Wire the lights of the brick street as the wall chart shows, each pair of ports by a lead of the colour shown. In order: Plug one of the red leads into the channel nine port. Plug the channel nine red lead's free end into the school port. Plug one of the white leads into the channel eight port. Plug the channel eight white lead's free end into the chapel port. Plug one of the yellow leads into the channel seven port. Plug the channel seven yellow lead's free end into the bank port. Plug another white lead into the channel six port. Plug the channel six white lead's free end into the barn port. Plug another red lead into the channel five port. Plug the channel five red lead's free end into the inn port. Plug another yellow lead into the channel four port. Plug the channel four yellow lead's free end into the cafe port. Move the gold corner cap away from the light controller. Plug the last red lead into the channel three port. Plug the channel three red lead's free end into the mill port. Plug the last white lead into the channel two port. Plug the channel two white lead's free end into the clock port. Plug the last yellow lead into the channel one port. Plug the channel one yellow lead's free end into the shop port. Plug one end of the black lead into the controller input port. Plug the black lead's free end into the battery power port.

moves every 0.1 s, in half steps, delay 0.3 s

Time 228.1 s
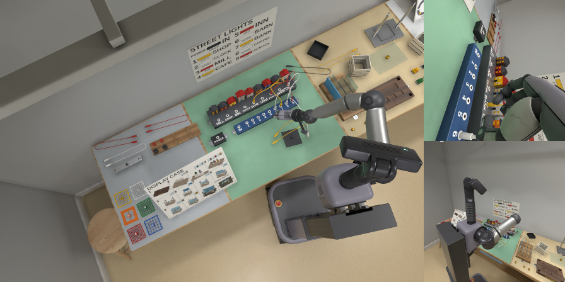C574 R552895395483590539402483496011t514523590i515556592m505536562r492534555e635806376

R547512482451450472500
R547512480451450470500e454526506
R545512480452452466500e436532505
R545512480452452462500
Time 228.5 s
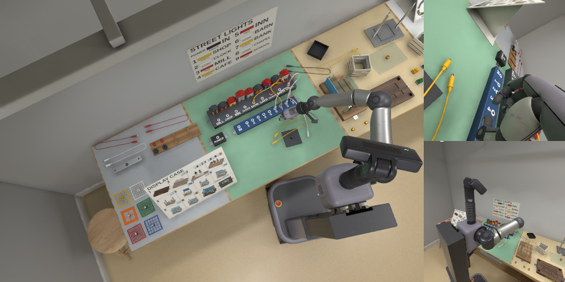C574 R561898391487599508405490470011t514523590i515556592m505536562r492534555e642811377

R545512480454452460500
R547512480458454458500
R549512480462458460500
R551512478468466464500
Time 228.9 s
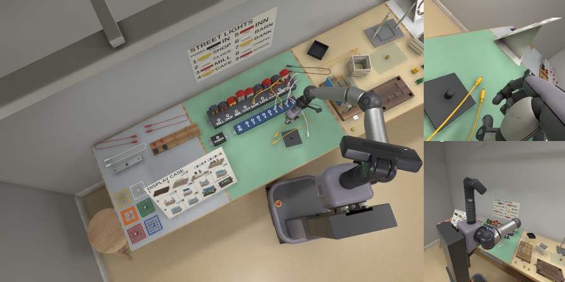C574 R569900388507598480415495447011t514523590i515556592m505536562r492534555e634816377

R549512478477474473500
R547512480487484481500
R535508486
R525506489
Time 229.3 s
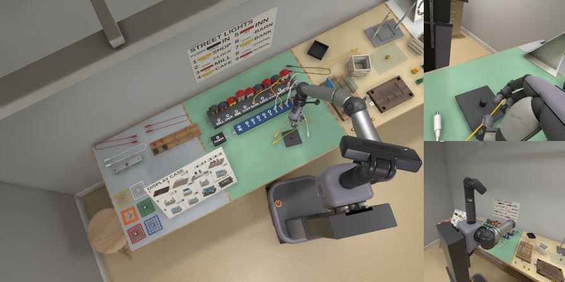C574 R578902385535586464430499429011t514523590i515556592m505536562r492534555e622826376

R512502493
hold
hold
R500498498
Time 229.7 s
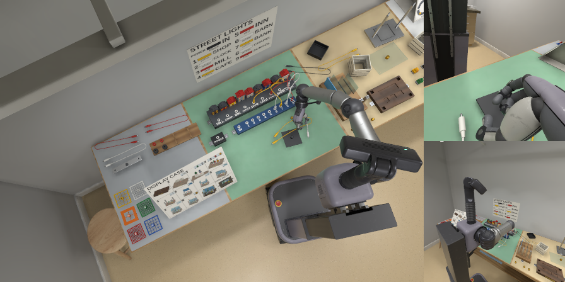C574 R585904382544581462435500424011t514523590i515556592m505536562r492534555e621827376

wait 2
R502502500500506500500
R504506500500516500500
R510512502500532500500
R514518505500548500500
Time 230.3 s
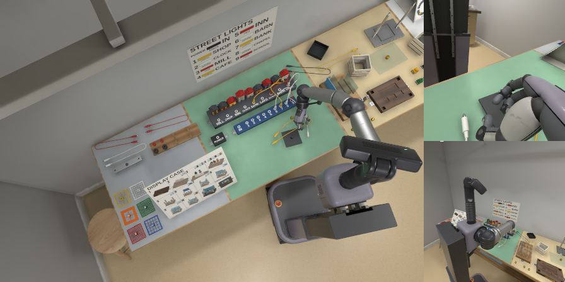C574 R586904382544581462435500424011t514523590i515556592m505536562r492534555e622827376

R518524507500562500500
R522528507500572500500
R524530507500578500500
R524530507500578500500
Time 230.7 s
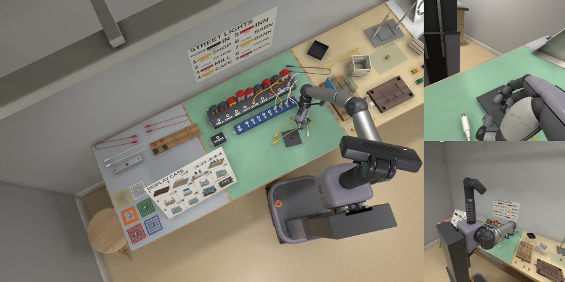C574 R587905382540581457427500432011t514523590i515556592m505536562r492534555e627827377

R524530507500568500500
R522528505500556500500
R516522505500538500500
R510516502500522500500
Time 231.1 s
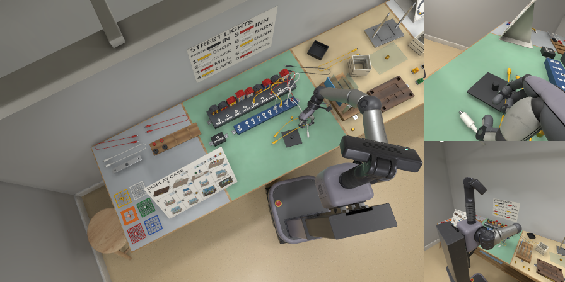C574 R590911383517581444404500471011t514523590i515556592m505536562r492534555e641826378

hold
R502504500500504500500
hold
R500500498
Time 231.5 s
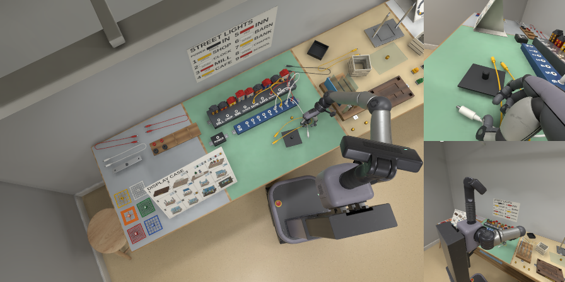C574 R593915384502581441400500496011t514523590i515556592m505536562r492534555e650827377

hold
hold
hold
R498498498
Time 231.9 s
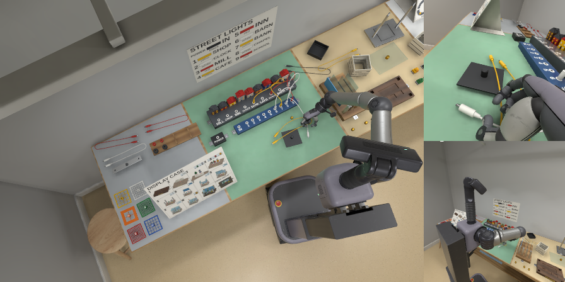C574 R593916385501581441400500498011t514523590i515556592m505536562r492534555e650828377

R496498498
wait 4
R498504490
R499510480
R500522466
R500530458500500498500
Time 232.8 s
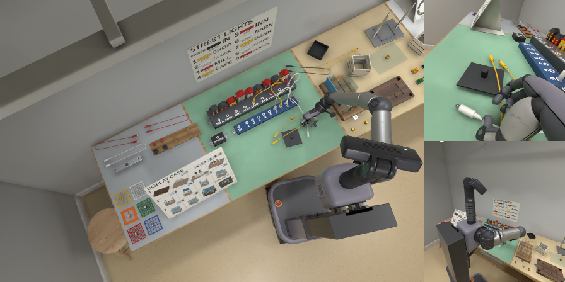C574 R593916384501581441400500498011t514523590i515556592m505536562r492534555e650828377

R498534460
R497534470
R497528480
R499520488
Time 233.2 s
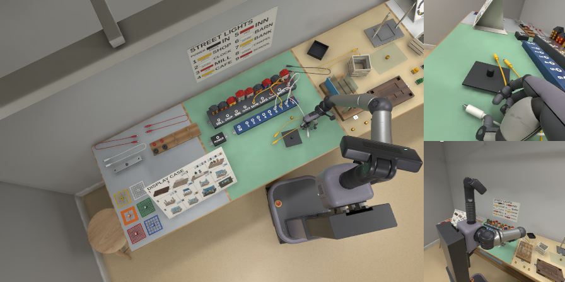C574 R593918381501581441400500498011t514523590i515556592m505536562r492534555e651829377

R498510494502500500500
hold
R500504496r500500501
Rt500504500i500496500
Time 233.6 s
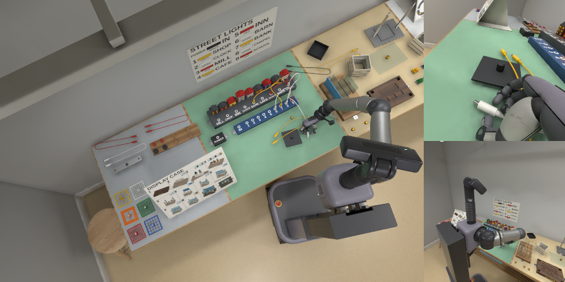C574 R593923376501581441400500498011t514523590i515556592m505536562r492534555e651832376

Rt500505500i500495500
Ri500495500
Ri501495500
Ri501495500
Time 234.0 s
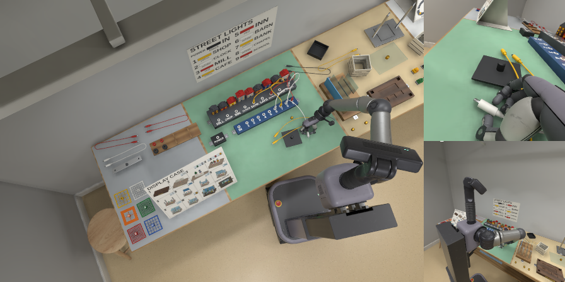C574 R593924376501581442400500498010t514523590i515555592m505536562r492534555e651832376

Rt500502500i501495500
Rt500502499i500496498
Rt501511494i502488492m500500498r500500498
Rt502519488i504481486m500500497
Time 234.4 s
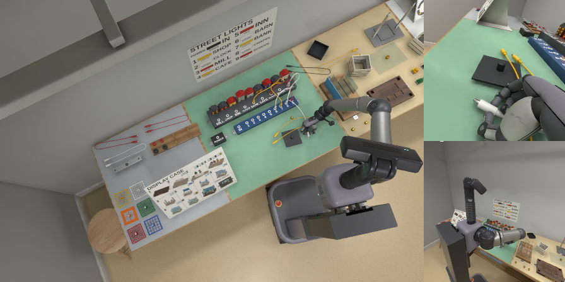C574 R593924376501581442400500498003t515527590i515550592m505536562r492534555e651832376

Rt503521487i505480485r500500497
R500502496i504481486m500500497
R500494496r500500498
R500484496m500500497r500500498
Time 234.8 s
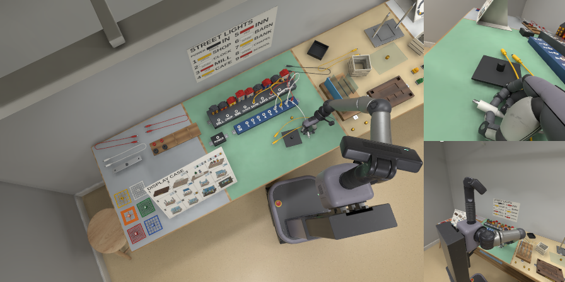C574 R593924376501582442400500498001t514528590i516546591m505537561r492534554e651832376

R500464496r500500498
R500448498t503516490i504484489m500500497r500500498
R498450498t502512494i503488493r500500498
R498460498t501509496i502491495m500500498r500501498
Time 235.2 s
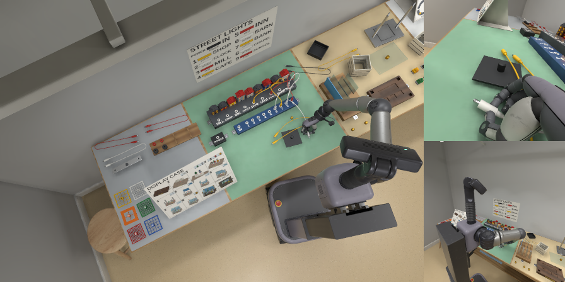C574 R593923376501581442400500498000t514529590i516546591m505537558r492534552e651831376

R498476500m500500498r500501498
R498486500m500501498r500501498
hold
hold
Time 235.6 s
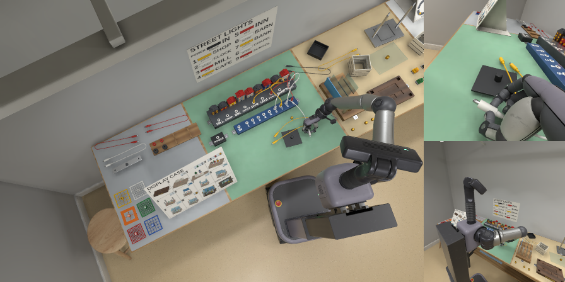C574 R593916376501581442400500498000t514528590i516546591m506537555r492534549e653825376

hold
R496492504504498500500t502510495r500501499
R491482514512498503500
R483466527524494503500
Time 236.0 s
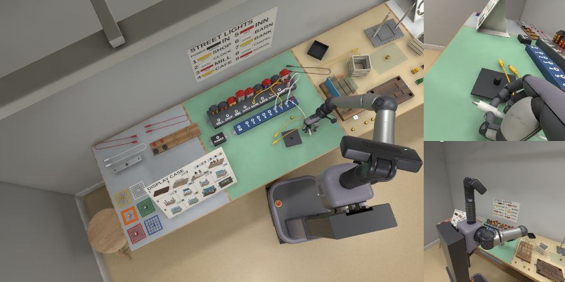C574 R593914376501581441400500498001t514528590i516546591m506538553r492535547e653824376

R474452543536492506500
R465444556548490508500
R459444566556490511500
R457448572559490513500
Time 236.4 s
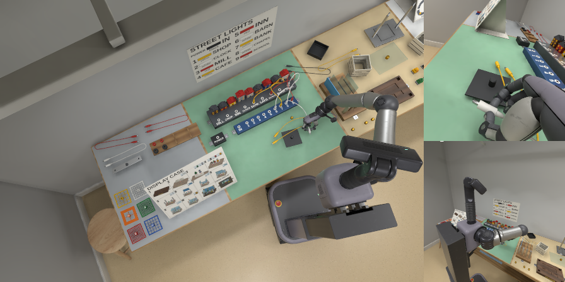C574 R591911379501585448400499496001t514528590i516546591m506538553r492536547e654821376

R457454574561488515500
R456460576563490517500
R454466576563490519500
R454470576565492519500t502512493i502489493
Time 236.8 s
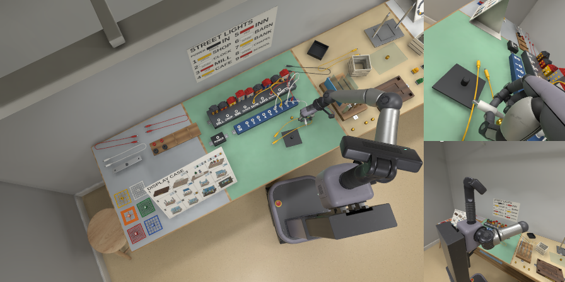C574 R585903391497597476401495490001t514528590i516546591m506538553r492536547e653813375

R456476576565492521500t502514492i502487491
R456482576563494523500t502516491i503485490
R456486576563494523500t503518489i504484488
R456492576563496525500t503520488i504482487
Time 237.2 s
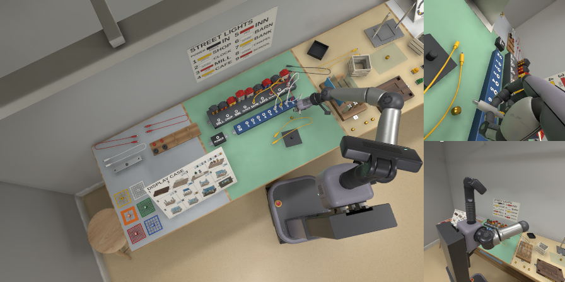C574 R577898405487598512402489481001t514528590i516546591m506538553r492536547e654812375

R454496578563496527500t503521487i504481486
R454502580563498527500
R456508584559500527500
R458518586549500522500
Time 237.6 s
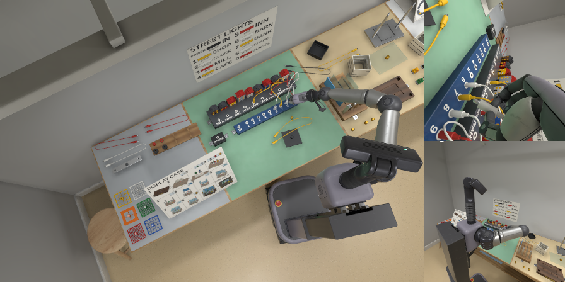C574 R569895419473586544405484472001t514529590i516546591m506538553r492536547e656820375

R460528584537502518500
R465534570523502513500
R472536553
R480528533
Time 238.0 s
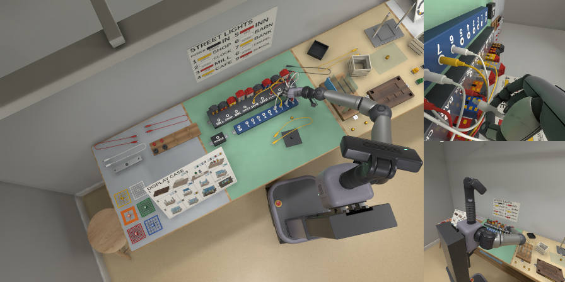C574 R561896434461563567408480465000t514529590i516546591m506538553r492536547e655841374

R487520517
R492510508t503517489i503485489
Rt503513493i502488493m500501499r500501499
Rt502511495i502489494
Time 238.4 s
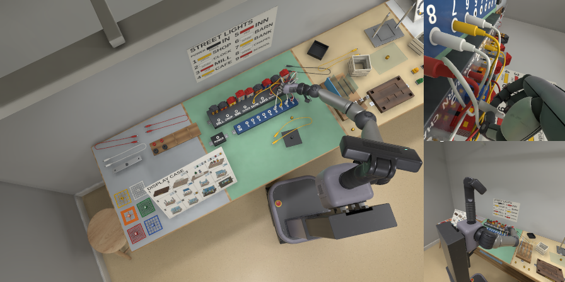C574 R556901443459556572409479464000t514529590i516546591m506538553r492536547e644855371

hold
Rr500500501
hold
R500496498
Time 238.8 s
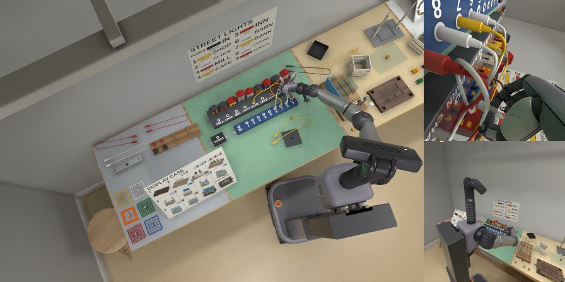C574 R556902444459556572409479465001t514528590i516546592m505538552r491537546e642856370

R500490498
R500480498
R498470498
R498460498
R500456500
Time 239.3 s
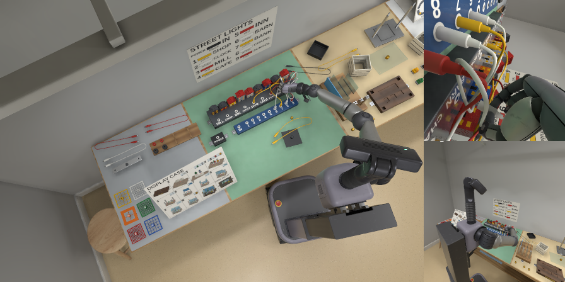C574 R556901444459556572409479465002t514528591i516546592m505539552r491537547e642856370

R498460498
R498468498
R498478498
hold
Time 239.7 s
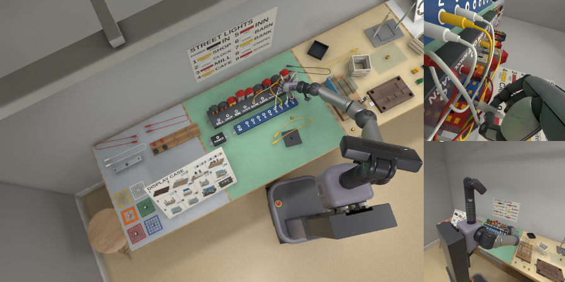C574 R556897444459556572409479465002t514528591i516546592m505539552r491537547e644852372

hold
hold
hold
R500502500
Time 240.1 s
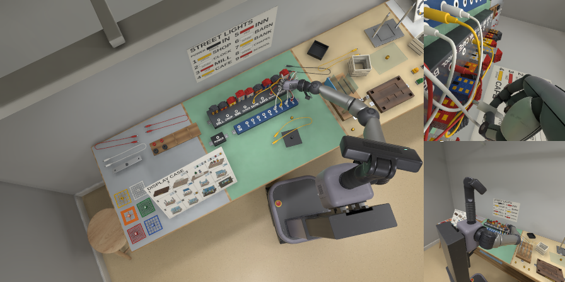C574 R555892444459556572409479465002t514528591i516546592m505539552r491537547e646849373

R500510500
R498522500502500498500
R498534500
R498542500
R500544500
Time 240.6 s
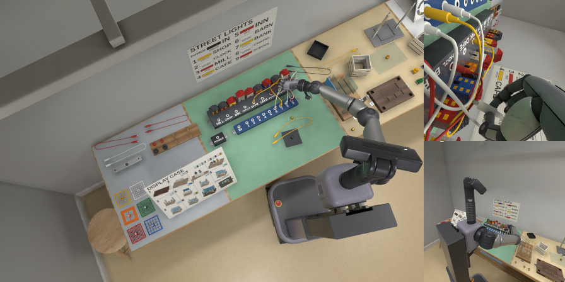C574 R556893444459556572409479465002t514528591i516546592m505539552r491537547e646850373

R500536498
R500526498
hold
hold
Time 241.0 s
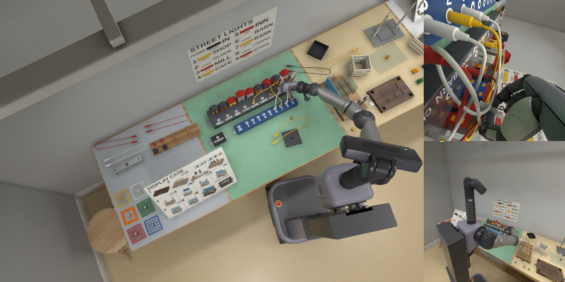C574 R555900444459556572409479464002t514528591i516546592m505539552r491537547e643854371

hold
hold
R498504498504500502500
R498512498506502502500
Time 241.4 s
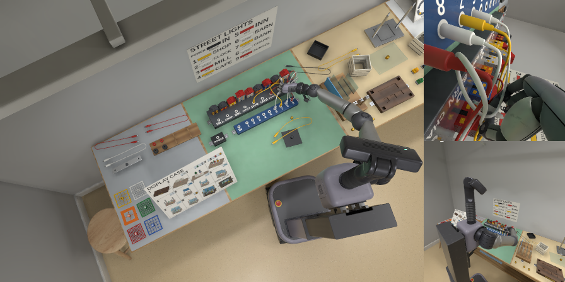C574 R556902444459556572409479464002t514528591i516546592m505539552r491537547e641856370

R498518496
R500522496504502502500
R498520496
R498518498
R498514498
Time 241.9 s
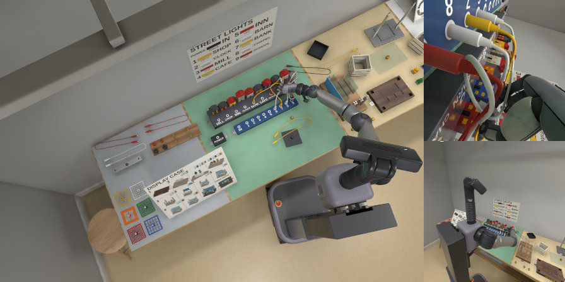C574 R556904444459554574409479465002t514528591i516546592m505539552r491537547e640858369

hold
R500506498
Rt503514493i503487492m500499501r500499500
Rt503516492i503485491
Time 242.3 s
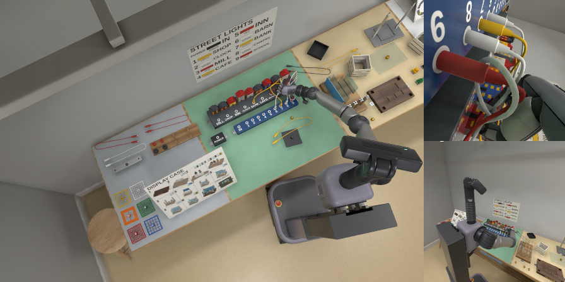C574 R555907444459553574409479465002t514528591i516546592m505539552r491537547e639861368

Rt503518490i504484489
Rt503520488i504482487
Rt504521487i505480485
Rt504522486i505480484
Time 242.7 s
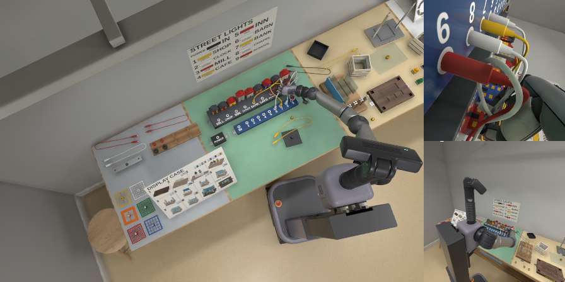C574 R556907444459553574409479465001t514528591i516546592m506538552r492536547e638861368

R498504498502498498500
R498506496
R498508494
R498510492500500498500
R498512490
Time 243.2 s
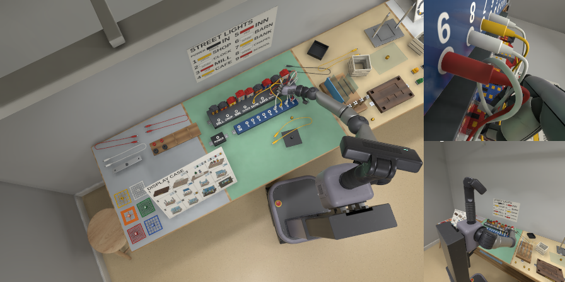C574 R556907444459553574409479465000t513529590i516546592m506538553r491536547e638861368

R498516490
R498518494498500500500
R500520496498500502500
R500522498
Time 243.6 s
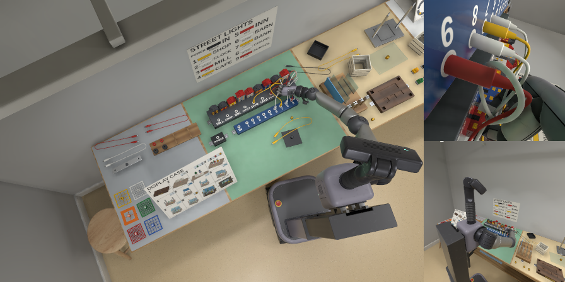C574 R555908444459552575409480464000t512529590i516546592m506538553r491536547e638861367

R502522500498500502500
R504522500498500502500
R502520500
R502520500
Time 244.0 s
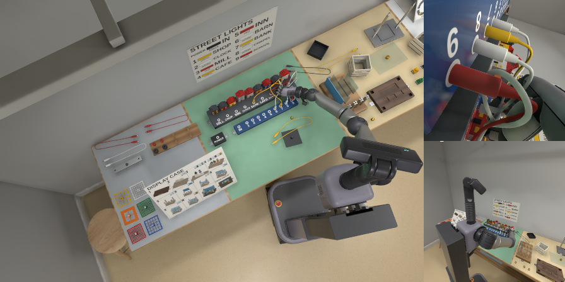C574 R555909443458552574409478464000t510529590i516546592m506538553r491536547e637862367

R502520500498500500500
hold
hold
hold
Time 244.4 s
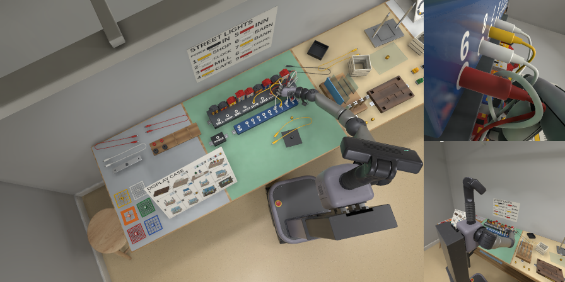C574 R555910443457552574410477464000t510530590i516546592m506538553r491536547e636863366

R500508500
R498500498500500500500
R498496498
R498494498
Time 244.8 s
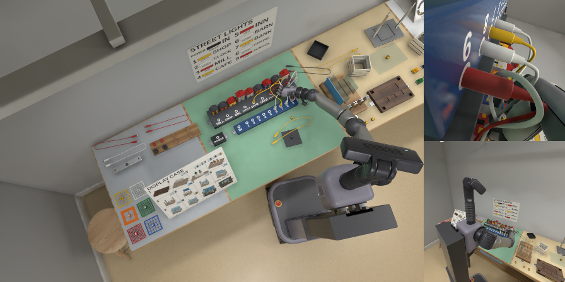C574 R555910443457552573410476464000t509530590i516546592m506538553r491536547e635863366

R498492498
R498492498
Rt507519489i504482488
Rt506515492i503486491m500501499r500501499
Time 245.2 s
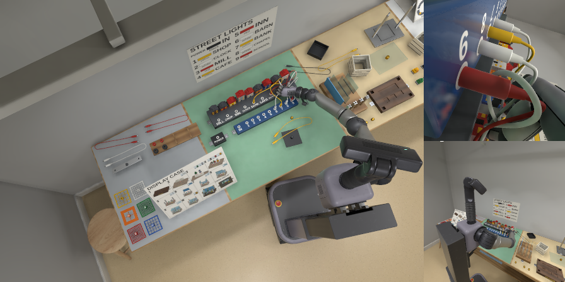C574 R555910443457552573410476464000t510529590i516546592m506538553r491536547e637863366

Rt506517490i504484489
Rt506520488i504482487
Rt506522486i504481485m500500501r500500501
Rt507523484i505479483
